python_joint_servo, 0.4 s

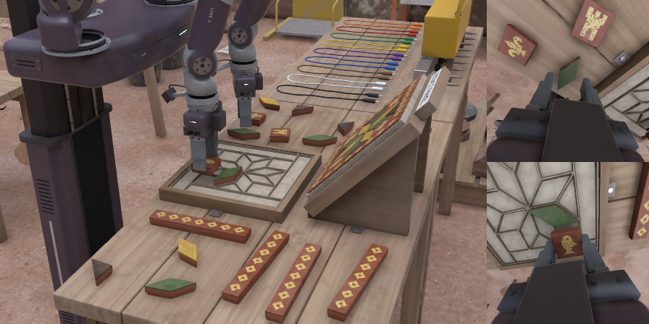R joints -32 49 26 122 -1 -17 32, 260 -62 76, -1 0 -100, 2 -100 0, 48. L joints 9 38 53 113 1 -24 19, 233 217 57, -1 0 -100, 47 -88 -1, 50. Torso joints 851. Base. Camera 847 -1184 711, -36 81 -45, 92 39 -3
right.servo_j([-0.561, 0.848, 0.450, 2.136, -0.019, -0.290, 0.561])
right.gripper.move(0.048)
left.servo_j([0.151, 0.664, 0.928, 1.978, 0.010, -0.422, 0.330])
left.gripper.move(0.050)
torso.move(0.851)
base.move(0.000, 0.000, 0.000)

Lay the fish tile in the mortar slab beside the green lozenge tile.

right.servo_j([-0.556, 0.878, 0.458, 2.113, -0.018, -0.303, 0.564])
right.gripper.move(0.038)
left.servo_j([0.145, 0.748, 0.890, 1.974, 0.020, -0.470, 0.345])
torso.move(0.845)
